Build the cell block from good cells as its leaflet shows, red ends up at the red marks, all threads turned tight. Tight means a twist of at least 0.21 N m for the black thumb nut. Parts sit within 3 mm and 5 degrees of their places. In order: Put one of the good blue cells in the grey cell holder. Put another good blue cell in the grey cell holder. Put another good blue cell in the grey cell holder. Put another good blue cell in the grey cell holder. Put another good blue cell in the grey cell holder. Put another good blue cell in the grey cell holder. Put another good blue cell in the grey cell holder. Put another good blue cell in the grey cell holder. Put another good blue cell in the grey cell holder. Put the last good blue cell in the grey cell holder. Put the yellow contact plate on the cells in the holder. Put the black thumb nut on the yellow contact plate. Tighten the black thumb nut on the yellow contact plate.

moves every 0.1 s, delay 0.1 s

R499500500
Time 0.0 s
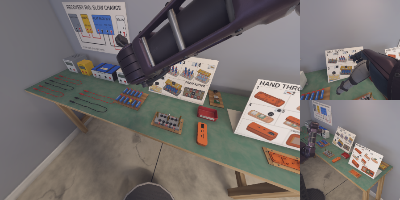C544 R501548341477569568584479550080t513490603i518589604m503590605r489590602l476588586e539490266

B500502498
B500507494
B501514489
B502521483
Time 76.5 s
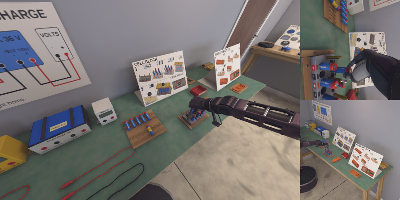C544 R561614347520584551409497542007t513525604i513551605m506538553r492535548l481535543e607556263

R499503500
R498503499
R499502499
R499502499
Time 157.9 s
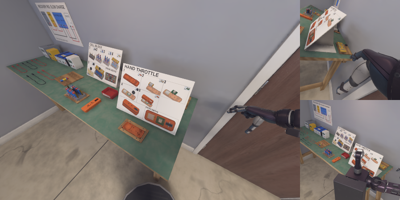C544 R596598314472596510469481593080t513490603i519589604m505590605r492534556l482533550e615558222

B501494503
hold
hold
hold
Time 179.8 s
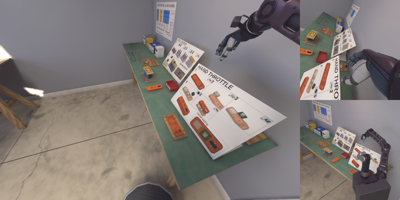C544 R579547368487599510520493598040t513513605i520566606m505565605r491534555l482533550e586526279

B479452514
B480457512
B482462511
B485468510
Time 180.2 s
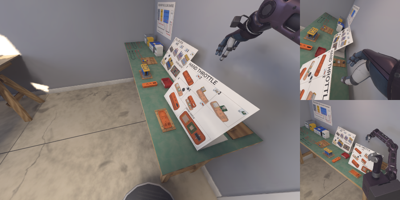C544 R579547368487599510520493598040t513513605i520566606m505565605r491534555l482533550e588526278

R497499500 B488473508
B490479506
B493484504
B496490503
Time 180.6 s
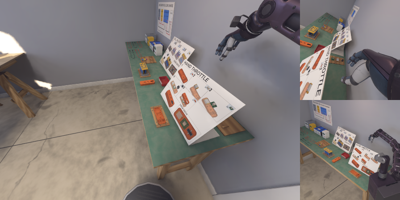C544 R579547368487599510520493598040t513513605i520566606m505565605r491534555l482533550e588526278

hold
hold
hold
hold
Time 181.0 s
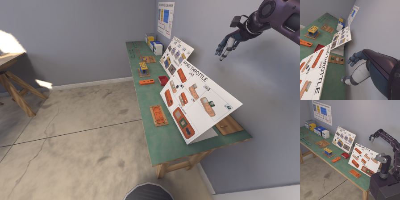C544 R579547368488599510520493598040t513513605i520566606m505565605r491534555l482533550e589526277

hold
R504504497500498499500
R508510496500495498500
R517520493499490496500
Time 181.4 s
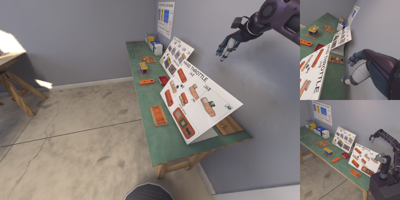C544 R581549368488599509517493598040t513513605i520566606m505565605r491534555l482533550e590527277

R525529490499486494500
R531540487499481492500
R532547486499479491500
R531552486500479490500
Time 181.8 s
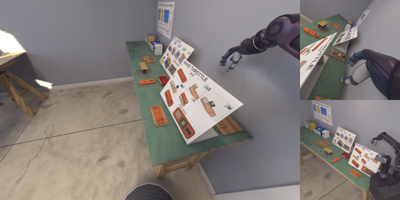C544 R593564363497600506493494600040t513513605i520566606m505565605r491534555l482533550e598537273

R528555486500480489500e517528486
R525557486501484489500e515524486
R521558487501489489500
R518560487501495488500
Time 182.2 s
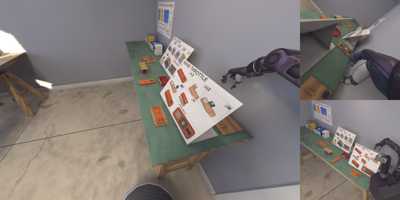C544 R604587358510599507470496595040t513513605i520566606m505565605r491534555l482533550e604547267

R515560488501501488500
R512556489502507488500
R508549491502510489500
R505537493501510492500
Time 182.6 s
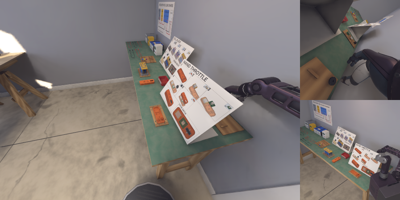C544 R610610354527596508475499597040t513513605i520566606m505565605r491534555l482533550e607555263

R502525495501508494500e499503503
R501515497500505496500e499501502
R500508498500503497500
R500504498500502499500
